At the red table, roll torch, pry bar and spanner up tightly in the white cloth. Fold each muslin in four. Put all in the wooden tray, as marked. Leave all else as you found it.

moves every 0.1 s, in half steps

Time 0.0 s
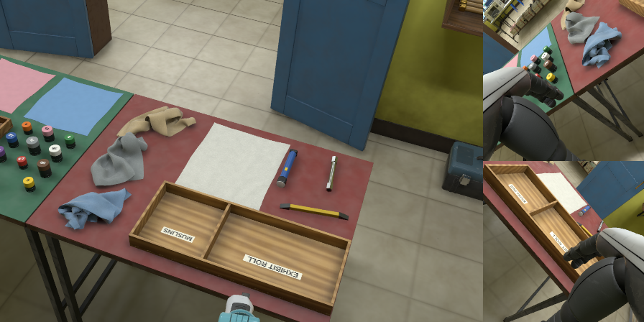C545 R513755383500600500516500599096t515488623i521606624m504606625e498746301 L360765435500600500484500401096t515512623i521394624m504394625e286736402

hold
B502498499
B506491497
B513483494
B519474490
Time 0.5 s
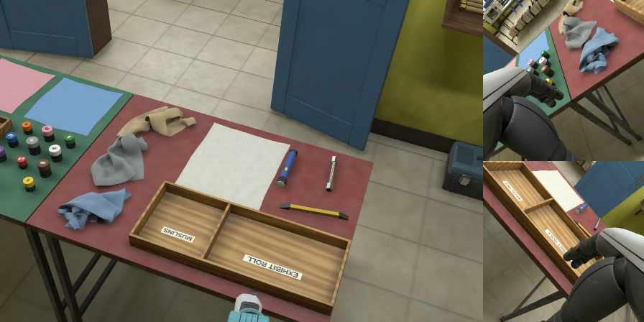C545 R519755384500600500518500598096t515488623i521606624m504606625e502746302 L367765438500600500482500402096t515512623i521394624m504394625e291736405

B525467487
B529460485
B533455484
B536451482
B537449481
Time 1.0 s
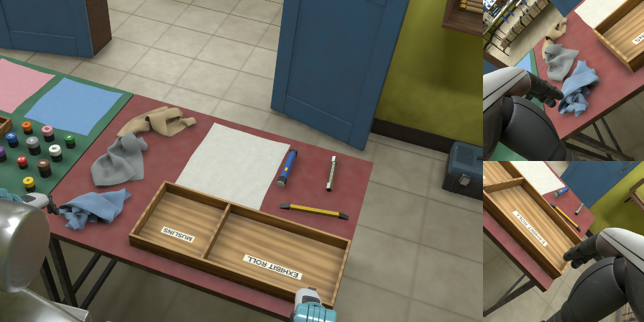C545 R550755388500600500524500597096t515488623i521606624m504606625e526746307 L402765452500600500476500403096t515512623i521394624m504394625e321736423

B538448480
B538448481
B537449481
B535453482
B531457484
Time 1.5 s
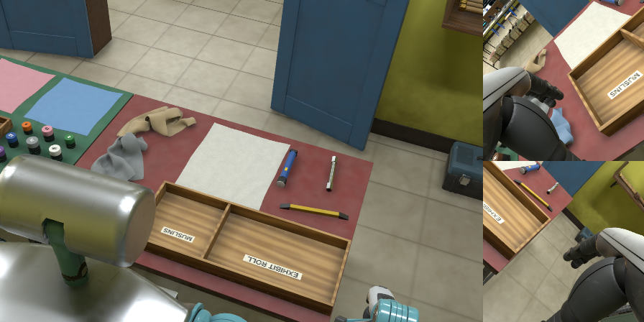C545 R586755391500600500531500595096t515488623i521606624m504606625e557746311 L443765466500600500469500405096t515512623i521394624m504394625e361736442

B527463486
B523469489
B517477491
B511485494
B505493497
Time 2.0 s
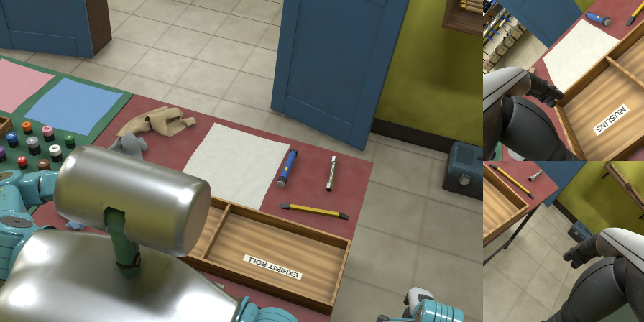C545 R604755391500600500534500594096t515488623i521606624m504606625e573746313 L463765471500600500466500406096t515512623i521394624m504394625e383736452

B501495500
B500487500
B501474500
B501462500
B502453500
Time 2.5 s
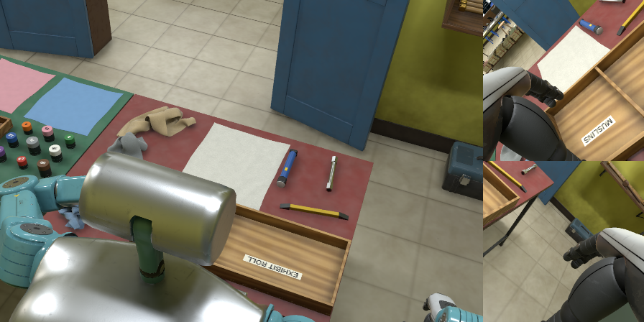C545 R616755387500600500534500594096t515488623i521606624m504606625e583746310 L475765467500600500466500406096t515512623i521394624m504394625e393736448

B502446500
B502441500
B502438500
B502437500
B502438499
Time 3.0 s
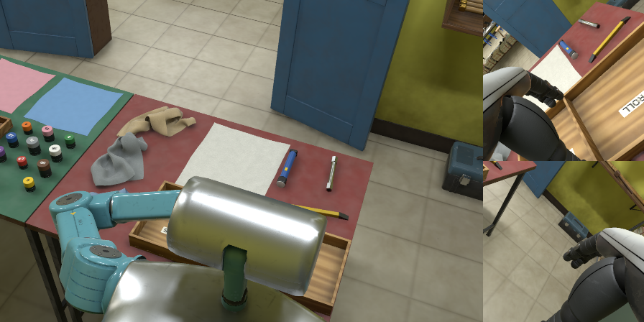C545 R648755376500600500534500594096t515488623i521606624m504606625e615746299 L507765456500600500466500406096t515512623i521394624m504394625e424736438

B502441499
B502447500
B502454500
B501464500
B501474500
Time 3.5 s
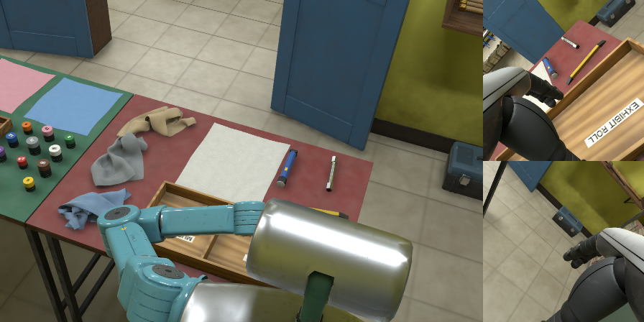C545 R673756368500600500534500594096t515488623i521606624m504606625e641746290 L532765448500600500466500406096t515512623i521394624m504394625e451736430

B501485500
B500495501
B500497505
B500493511
B500487518
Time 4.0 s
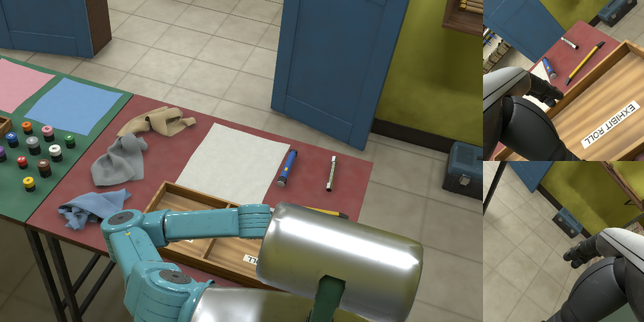C545 R675755370500600500532500595096t515488623i521606624m504606625e647746291 L533765447500600500468500405096t515512623i521394624m504394625e455736427

B500482525
B501478531
B501473537
B501469543
B501466549
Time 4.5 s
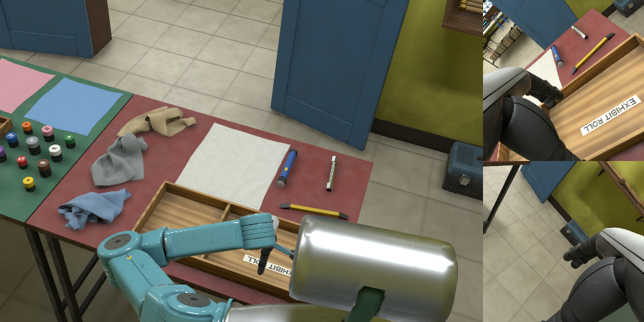C545 R683755385500600500518500598096t515488623i521606624m504606625e664746302 L531765441500600500481500402096t515512623i521394624m504394625e456736412

B502463554
B502459558
B503456563
B503453567
B503450571
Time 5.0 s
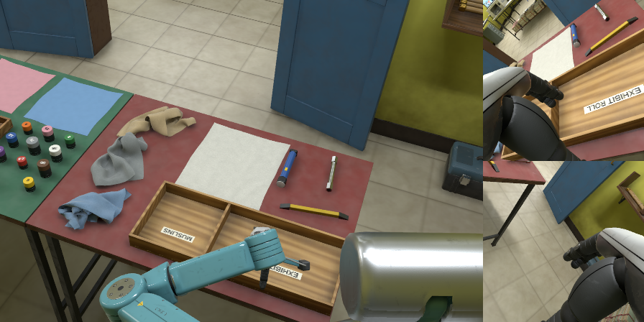C545 R689755414500600500494500600096t515488623i521606624m504606625e691746327 L529765432500600500506500400096t515512623i521394624m504394625e462736386

B503448574
B504447577
B504445579
B504444580
B504443581
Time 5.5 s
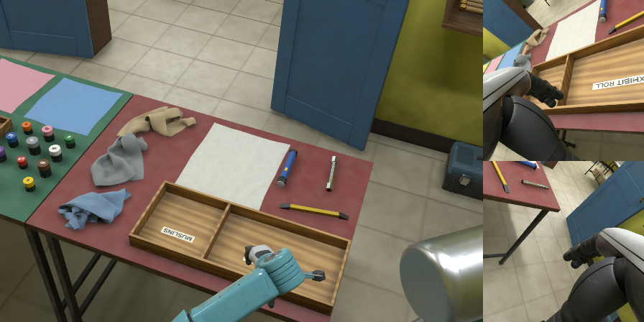C545 R688755451500600500464500593096t515488623i521606624m504606625e715746368 L529765419500600500535500407096t515512623i521394624m504394625e479736356

B505443582
B505443582
B504443582
B504443581
B504445579
